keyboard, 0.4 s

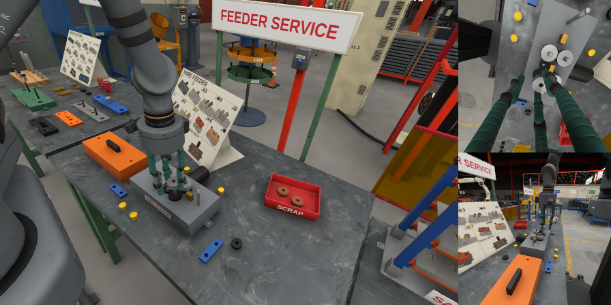R -135 441 432, 1 100 0, -39 0 92, 46. Base. Camera 1385, 4 60 80, 100 -7 0

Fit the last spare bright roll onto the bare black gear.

> f6 x10
